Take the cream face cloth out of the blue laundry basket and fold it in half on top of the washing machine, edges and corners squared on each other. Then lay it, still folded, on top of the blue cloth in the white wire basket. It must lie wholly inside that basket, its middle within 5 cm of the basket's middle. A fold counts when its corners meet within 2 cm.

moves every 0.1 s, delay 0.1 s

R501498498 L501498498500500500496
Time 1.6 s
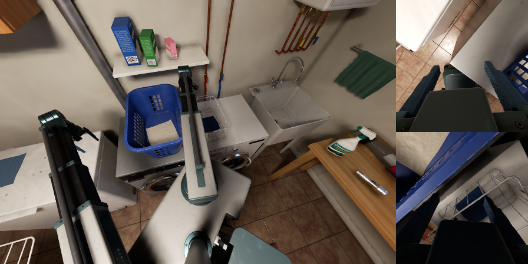C556 R481672431500600500549500587080e486609406 L343672341500600500550500587080e361609322

R502498500504501501500 L509498498503500498500
R505497502510502502500 L521498497507501494493
R510494503517504503500 L536495495512502489500
R513489504523506505500 L549491495517503486492
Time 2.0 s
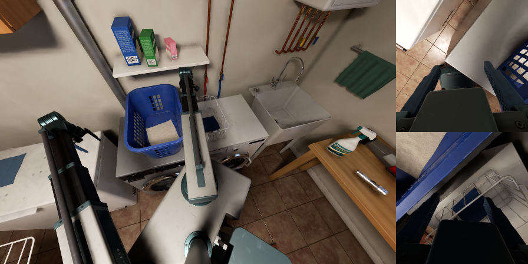C556 R483672432498600509551493586080e488609403 L349672341506600507550492586073e362609319

R514483504526507505500 L555485495520503484500
R515478503527508505500 L556480495521502483494
R510473501527509506500 L554475496521502484500
R503469497526510508500 L553471496521502484492
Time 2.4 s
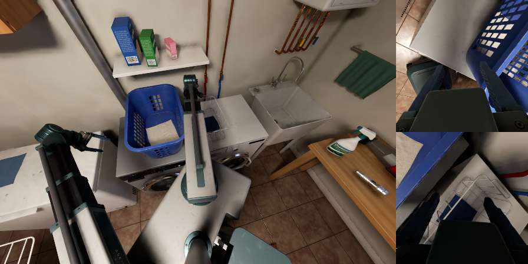C556 R488665435494589544561468572080e494609384 L371666340528590533547457577064e371609303

R486471491521513510500 L551466495522501485500
R465478486514515513500 L549463495522501485488
R449488484506515515500 L547460495522501486500
R443498484499514514500 L545458496521501486496
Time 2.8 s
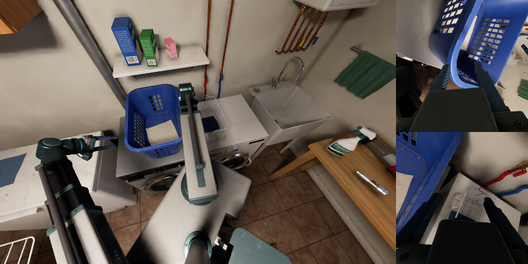C556 R479656431492574567579464550080e491609366 L392652338545569557537428559044e381609287

R442505483495513512500 L544456496521501487500
R442508483493511511500 L543455498520502487500
R442509483491508509500 L544455501519503488500
R441510483490505507500 L545456506517505489500
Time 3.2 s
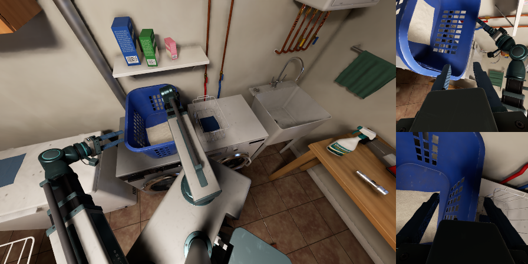C556 R455658424491577563591481536080e473609362 L410635337556541572522409534040e392609276

R441511483489501504500 L546460510515507489500
R441512484488497503500 L547463513514508490500
R448511485489495502500 L543469512512507492500
R459508487491495501500 L535475509509506493500
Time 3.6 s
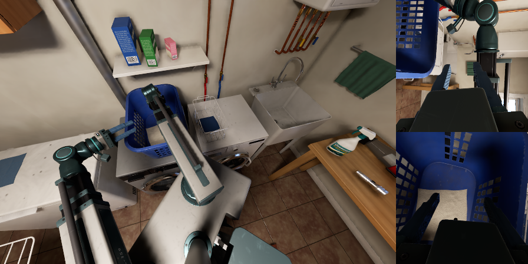C556 R430663418487586550592492538080e454609365 L430620342567517572511401513040e403609277

R475504490494496501500 L522483504505504495500
R489501495 L510491501
L502496499501501499500
hold
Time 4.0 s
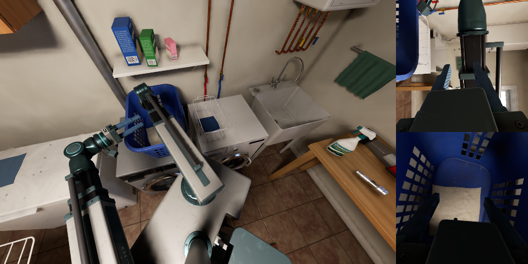C556 R421665415485589543590495542080e445609367 L437615344571508570506400506040e408609280

hold
hold
L501499498
R501499498 L502499497
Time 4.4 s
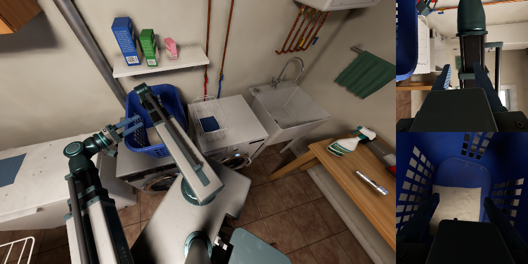C556 R421665415484589543590495543080e445609367 L437615344572508569506400506040e408609281

hold
hold
hold
hold
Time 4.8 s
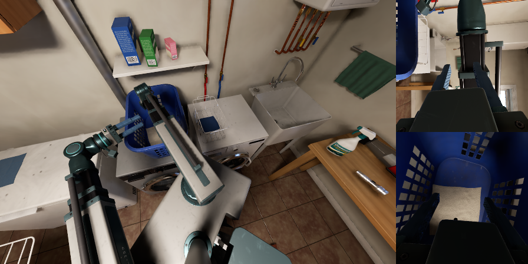C556 R421665415484589543590496543080e446609367 L437615344572508569506400506040e408609280

R501502499e500504499 L500502499e500504500
R501508499e500510499 L500508499e500510500
R501515499e500517499 L501515499e500517500
R500520499e500520501 L501521498e501520499
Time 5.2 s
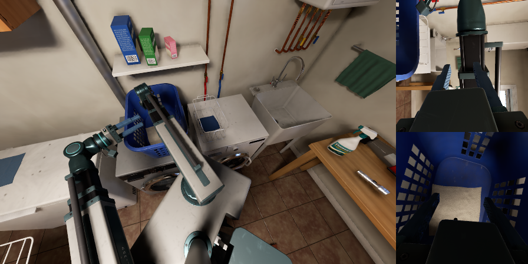C556 R421665415484589543590495543080e446608367 L437614344572508569506400506040e408608280

R500525499e499523502 L501526498e500523500
R500528498e498523504 L500529498e500523500
R501528498e499523503 L500527499501500500500e500523500
R501526499e500523501 L501524499e500523500
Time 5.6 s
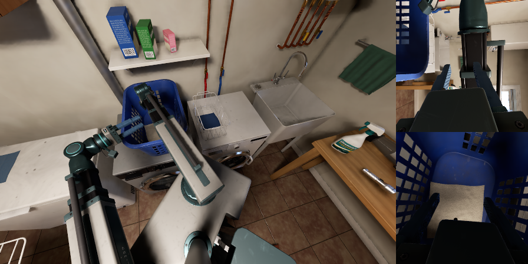C556 R421666415485590541590496543080e445608368 L437616344571510569507400507040e408608280

R501526499e500523501 L501524499e500523500
R500525499e500523500 L501524499e500523500
R500526499e499523501 L500525499e500523500
R500527499e499523501 L500525498e500523500
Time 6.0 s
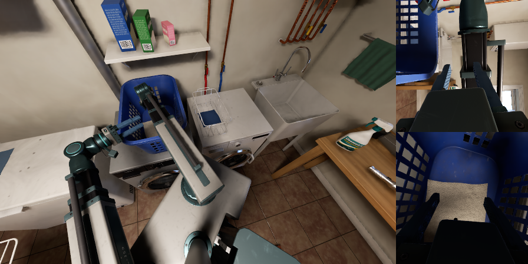C556 R421666415485590541590496543080e445608368 L437615344571510569507400507040e408608280

R501527499e500523501 L500525498e500523500
R501525499e500523500 L501523499e500523500
R501526499e500523500 L501524499e500523500
R500526499e500523500 L501524499e500523500
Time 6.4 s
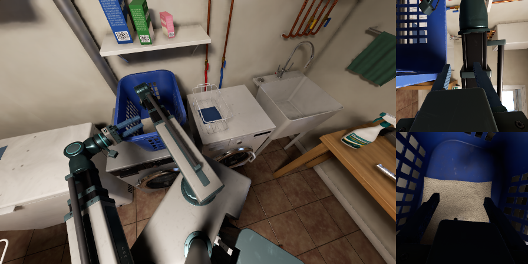C556 R421666415485590541590496543080e445608368 L437615344571510569507400507040e408608280

R500523499e500523499 L500522498e500523500
R500518499e501522496 L500516499e500522500
R501511498e501514497 L501509499e500514500
hold
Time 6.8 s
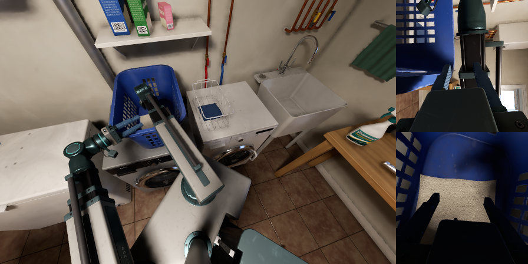C556 R421665415484589543590495543080e446608367 L437615344572508569506400505040e408608280

L501499498
hold
R500498499
hold
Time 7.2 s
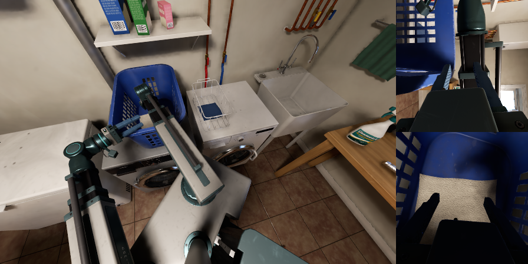C556 R421665415484589543590495543080e446609367 L437615344572508569506400505040e408609280

hold
R500499499
R501500499 L500500499
R501501499 L500501499
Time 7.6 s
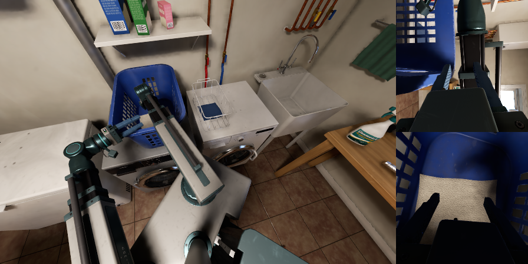C556 R421665415484589543590495543080e446609367 L437615344572508569506400506040e408609280

R501502499 L501502499
R500502499 L501502499
R500502499 L501503499
R500503499 L500503499
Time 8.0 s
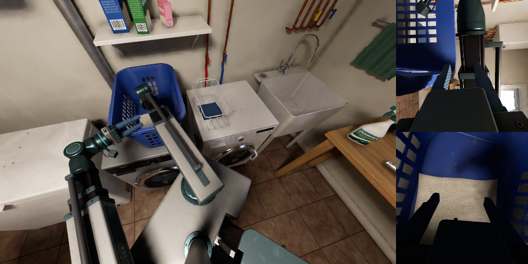C556 R421665415484589543590496543080e446609367 L437614344572508569506400505040e408609280

R500503499 L500504498
R501503499 L500504498
R501503499 L501504499
R501503499 L501503499
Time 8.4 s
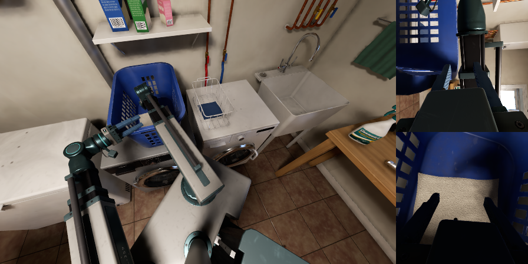C556 R421665415484589543590495543080e446609367 L437615344572508569506400506040e408609280

R500503499 L501503499
R500503499 L500503499
R500502499 L500502499
R501497499 L501498499
